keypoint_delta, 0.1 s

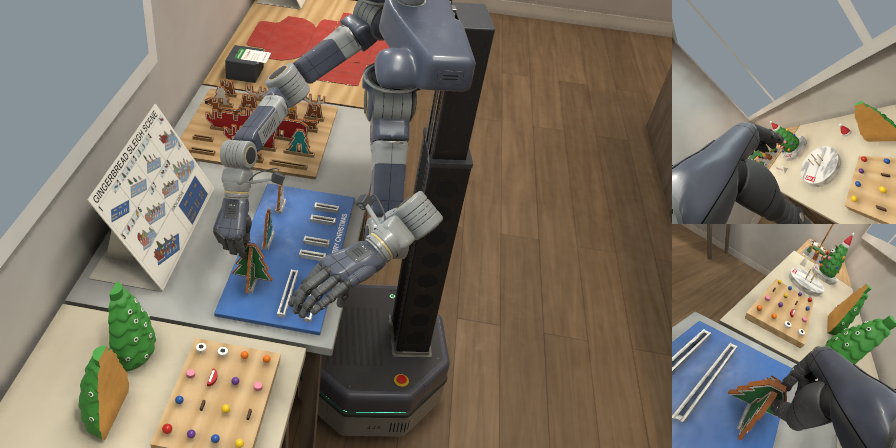R -144 1210 1264, 16 99 1, -24 5 -97, 0, tips 16 36 124, 17 55 126, 6 44 68, -10 41 61, -22 40 55. L 31 960 881, -39 88 -28, 72 48 51, 96, tips 15 12 123, 21 -106 124, 4 -106 125, -13 -107 122, -28 -104 102. Base. Camera 2128, 4 66 75, 100 -6 0

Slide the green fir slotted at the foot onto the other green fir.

R501505500499501500499501500t501504499i500497499m500500500r500500500l500500500 L500500500 B500500500
